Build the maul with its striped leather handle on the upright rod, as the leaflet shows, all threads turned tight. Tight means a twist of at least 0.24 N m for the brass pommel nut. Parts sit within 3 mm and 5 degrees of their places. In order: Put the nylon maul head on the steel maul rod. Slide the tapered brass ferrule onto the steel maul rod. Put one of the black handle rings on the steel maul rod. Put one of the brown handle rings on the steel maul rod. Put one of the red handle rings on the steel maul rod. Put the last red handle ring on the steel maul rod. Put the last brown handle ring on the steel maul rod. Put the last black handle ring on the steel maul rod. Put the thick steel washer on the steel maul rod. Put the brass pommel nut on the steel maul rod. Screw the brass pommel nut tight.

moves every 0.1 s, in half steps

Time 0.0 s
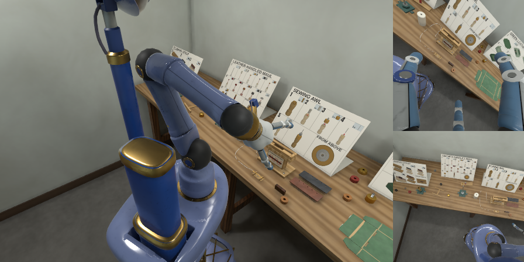C537 R549619391552568552573496432142t500418647i571541647m429541647e461565416

hold
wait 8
R501500504499498501500
R506506520494492503500t500506500i495497500m505497500
R513512541487484507500t500512500i490494500m510494500
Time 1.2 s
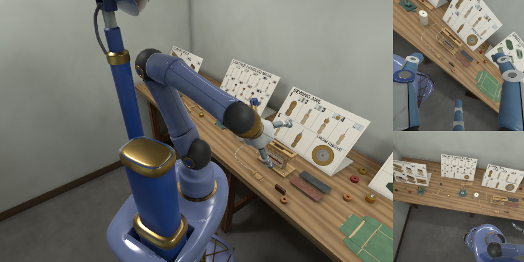C537 R550620394549570552576495435140t500422647i568539647m432539647e461565416

R521516569479472510500t500511500i490494500m510494500
R527520589473462510500t500509499i491495499m509495499
R530522600470458507500t500506500i491495500m509495500
R528520605470458504500t500505500i490495500m510495500e516494493
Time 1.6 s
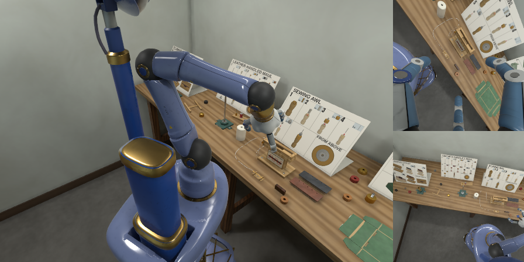C537 R555625412530583546591490459113t500434647i555532647m445532647e461564414

R525518610472456500500t500506500i490494500m510494500e520492494
R523516613472456497500t500507500i490494500m510494500
R521516615473454493500t500508500i490494500m510494500
R518516615477452489500t500508500i496498500m504498500
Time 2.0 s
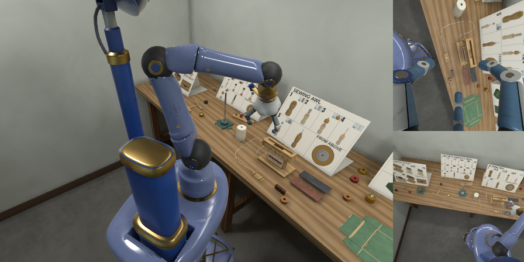C537 R560629436519592535598483493089t500443647i543525647m457525647e467562412

R516516615480454486500t500508500i496498500m504498500
R511516613484456484500t500508500i497498500m503498500
R506518613487458484500t500497500i498499500m502499500e542490500
R503520613490460484500t500508499i486491497m514491497
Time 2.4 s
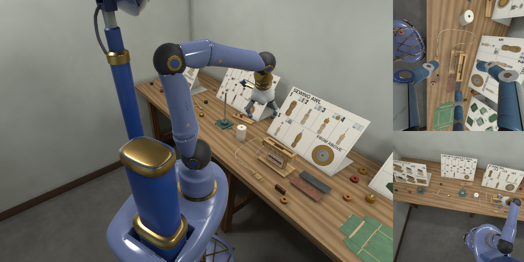C537 R562633459518594529593474526081t500448647i540523647m460523647e476560410

R499522615492460483500t500502500i499499500m501499500
R494522613492456483500t500505500
R489524610493456482500t500501500
R484528612499456482500i503502500m497502500
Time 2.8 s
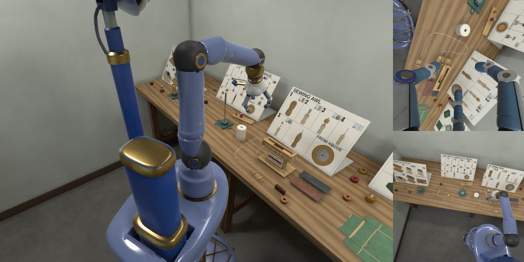C537 R560638483520594528577467555075t500453647i539522647m461522647e490558410

R479530609500458483500t500501500
R475530607501460484500
R472530605504460484500
R470528595506462486500
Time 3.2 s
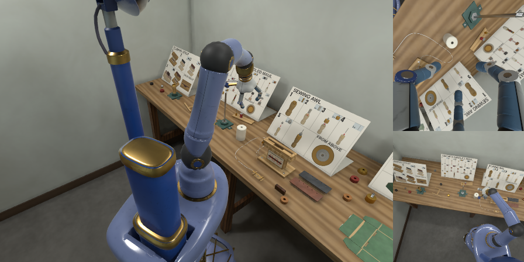C537 R555644505521591535554459574076t500454647i540523647m460523647e509560412

R476522572504470490500
R484516547503482494500
R494508523501492496500
R499504507
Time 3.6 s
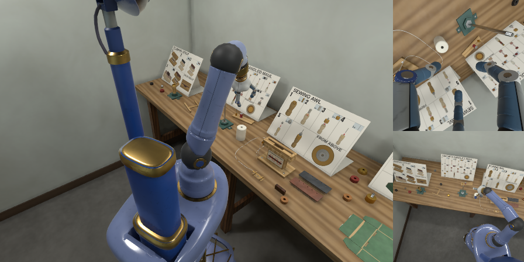C537 R552647514521590538543457579076t500454647i540523647m460523647e517563417

hold
hold
R503516497
R501536496e517506503
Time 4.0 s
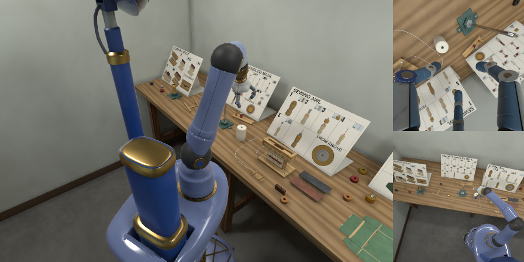C537 R552649513521590538543456579076t500454647i540523647m460523647e517563417

R503560494
R507576493501502501500
R506590492
R506594492500504500500
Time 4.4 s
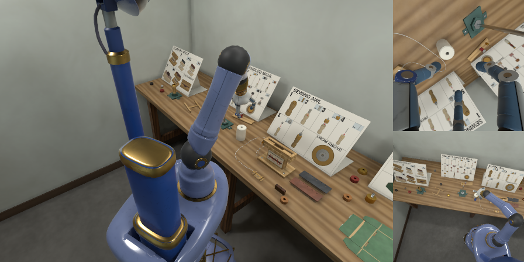C537 R553666512521590538544456578076t500454647i540523647m460523647e523566421

R503590494
R501584496
R501578496
R501570496
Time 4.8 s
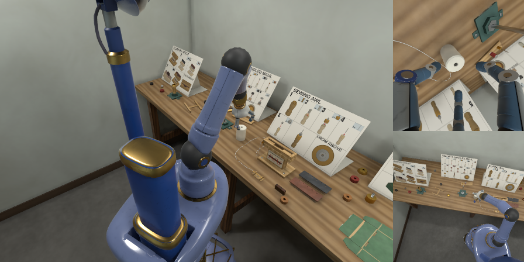C537 R554683511521590538545456578076t500454647i540523647m460523647e526570430

R500554497e501516538
R499536499e499512527
R500518500e497506514
Re497502506
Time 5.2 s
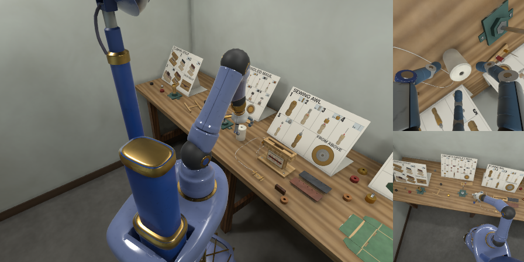C537 R554690511521590538545456578076t500454647i540523647m460523647e526573436

hold
hold
hold
R499514499
R499528499
